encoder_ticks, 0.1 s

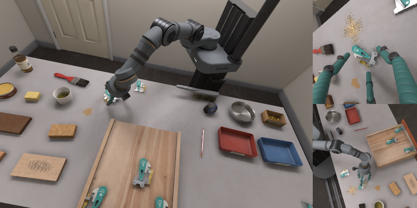R joints -17 -18 66 63 -52 69 -56, 673 206 42, 24 -40 -88, -97 -9 -23, 93. Torso joints 816. Base. Camera 646 789 740, -24 -56 -79, -96 23 13
1852,1840,2795,2763,1454,2830,1412,93,816,0,0,2048

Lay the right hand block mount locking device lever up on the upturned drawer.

1858,1841,2812,2762,1454,2808,1425,90,816,0,0,2048
